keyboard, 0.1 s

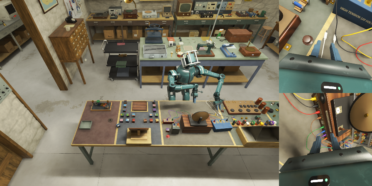R 689 1444 1273, -1 81 -59, -5 -59 -81, 31. L 1089 1641 1309, 18 77 -62, -96 0 -28, 31. Base. Camera 2500, -1 71 71, 100 2 0

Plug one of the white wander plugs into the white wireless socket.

L> d3 f6 s7
